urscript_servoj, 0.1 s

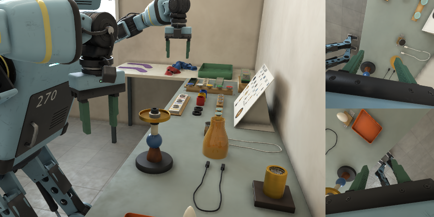R joints 145 54 -104 126 111 -89 103, 383 -226 290, 0 0 -100, -56 -83 0, 56. L joints 158 71 -111 102 108 -107 125, 426 431 361, 1 0 -100, 100 8 1, 74. Torso joints 432. Base. Camera 656 -736 529, -23 91 -33, 97 25 2
servoj([2.5256, 0.9391, -1.8111, 2.1927, 1.9403, -1.5585, 1.8048]) # right
rq_move(124) # right
servoj([2.7520, 1.2417, -1.9428, 1.7839, 1.8793, -1.8591, 2.1890]) # left
rq_move(83) # left
set_torso([0.432])
set_base([0.000, 0.000, 0.0000])

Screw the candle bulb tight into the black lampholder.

servoj([2.4400, 0.8936, -1.8157, 2.1033, 1.8684, -1.5325, 1.5779]) # right
rq_move(117) # right
servoj([2.7503, 1.2396, -1.9435, 1.7805, 1.8791, -1.8580, 2.1874]) # left
set_base([0.000, 0.000, -0.0001])
